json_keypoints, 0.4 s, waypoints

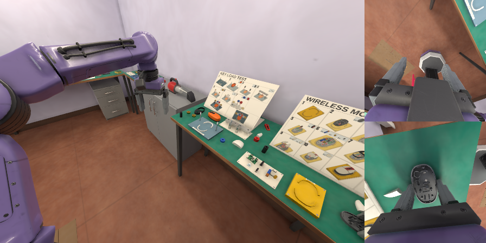R 375 -529 835, 0 0 -100, -82 58 0, 57. L 529 229 1083, 0 0 -100, 0 -100 0, 94. Base. Camera 135 19 1337, 78 18 -59, 22 -97 0
{"right": {"points": [375.2, -528.7, 954.9, 406.1, -551.0, 834.8, 343.2, -506.4, 835.1]}, "left": {"points": [528.6, 228.7, 1202.6, 528.7, 171.7, 1082.6, 528.6, 285.7, 1082.6]}, "base": [0.0, 0.0, 0.000]}

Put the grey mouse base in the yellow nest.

{"right": {"points": [382.2, -519.3, 1010.4, 408.7, -543.8, 890.3, 354.8, -494.6, 890.6]}, "left": {"points": [528.6, 229.0, 1202.5, 528.7, 172.0, 1082.5, 528.7, 286.0, 1082.6]}}
